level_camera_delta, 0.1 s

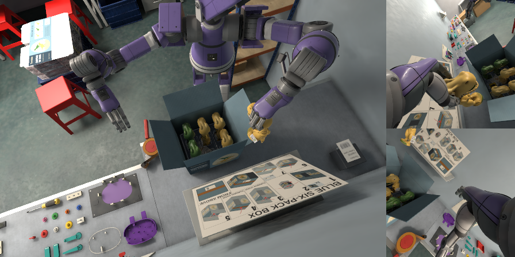R -358 782 355, 0 99 -17, 55 -14 -83, 96, tips 15 -36 106, 21 130 107, 4 130 109, -13 131 104. L 179 694 283, 7 99 -13, 84 1 54, 47, tips 15 -13 124, 21 -72 126, 4 -78 126, -13 -70 122. Base. Camera 2097, -7 94 34, 100 8 0

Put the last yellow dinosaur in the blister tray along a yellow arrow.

R500499500500500500500t500500500i500501500m500500500r500500499 L442519502500510500485t501479497i500512497m500508498r500500500 B500500500
